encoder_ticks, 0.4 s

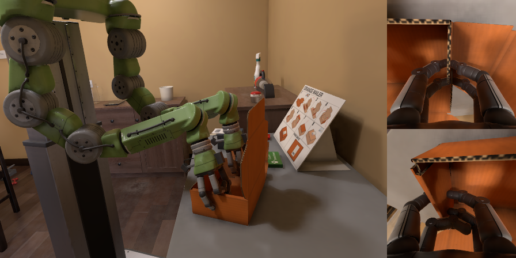R joints -26 -17 50 71 122 109 85, 513 -92 848, 38 -24 -89, 16 97 -19, 4, tips 19 -21 145, 18 -1 137, -18 -2 133, -18 20 96. L joints -7 -9 43 73 38 -115 -50, 529 143 836, 23 -2 -97, 10 100 0, 0, tips 19 2 143, 18 -12 148, -18 -6 139, -18 7 139. Torso joints 723. Base. Camera 686 -690 1255, -36 89 -29, 93 35 -7
1754,1859,2622,2853,3441,3293,3012,4,19,-21,145,18,-1,137,-18,-2,133,-18,20,96,1965,1946,2537,2878,2478,735,1478,0,19,2,143,18,-12,148,-18,-6,139,-18,7,139,723,0,0,2048

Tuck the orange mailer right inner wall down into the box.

1767,1872,2595,2834,3469,3271,3022,0,19,-14,142,18,-15,127,-18,-16,122,-18,26,96,1966,1948,2534,2872,2478,732,1479,0,19,-4,139,18,2,142,-18,8,132,-18,-6,133,721,0,0,2048
